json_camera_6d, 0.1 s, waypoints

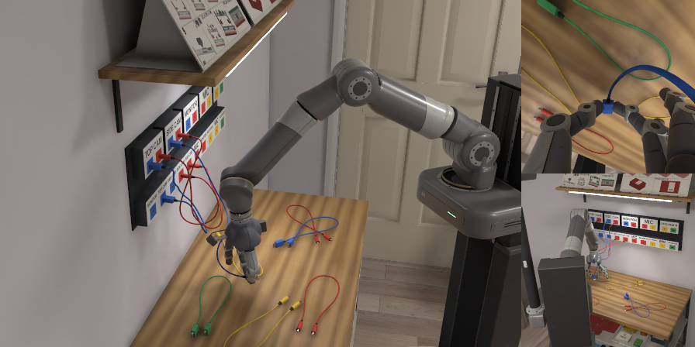R -33 277 1739, 10 90 43, -33 -38 86, 13, tips 0 -19 175, 30 95 176, 0 17 177, -30 95 176. Base. Camera 1852, 1 -91 -42
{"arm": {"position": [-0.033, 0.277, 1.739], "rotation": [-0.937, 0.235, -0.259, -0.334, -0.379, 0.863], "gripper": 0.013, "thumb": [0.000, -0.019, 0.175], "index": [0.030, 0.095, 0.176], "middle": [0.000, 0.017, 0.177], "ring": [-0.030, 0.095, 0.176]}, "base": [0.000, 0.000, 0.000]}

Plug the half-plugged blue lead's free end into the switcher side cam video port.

{"arm": {"position": [-0.018, 0.278, 1.750], "rotation": [-0.955, 0.141, -0.262, -0.297, -0.406, 0.864], "gripper": 0.000, "thumb": [0.000, 0.011, 0.159], "index": [0.030, 0.095, 0.176], "middle": [0.000, -0.028, 0.150], "ring": [-0.030, 0.095, 0.176]}, "base": [0.000, 0.000, -0.001]}
